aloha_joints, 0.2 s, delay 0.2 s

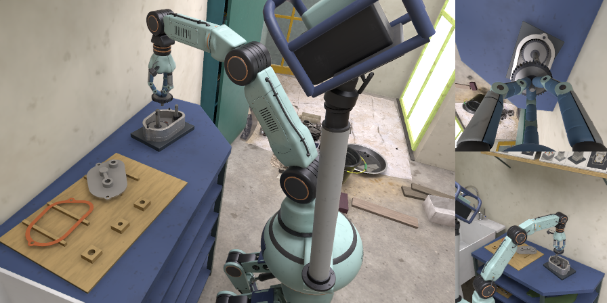R joints 26 26 56 4 88 1, 515 -233 1054, 0 -1 -100, 90 -45 1, 4, tips 0 -8 146, 9 6 146, -10 6 147. Torso joints 153. Base. Camera 86 788 1607, 12 -80 -59, -97 -23 11
[0.448, 0.446, 0.980, 0.078, 1.528, 0.019, 0.03, 0.000, -0.008, 0.146, 0.009, 0.006, 0.146, -0.010, 0.006, 0.147, 0.153, 0.000, 0.000, 0.000]

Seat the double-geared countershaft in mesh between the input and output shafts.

[0.491, 0.515, 1.013, 0.085, 1.427, 0.025, 0.15, 0.000, 0.014, 0.132, -0.018, -0.010, 0.124, 0.018, -0.011, 0.123, 0.153, 0.000, 0.000, 0.000]
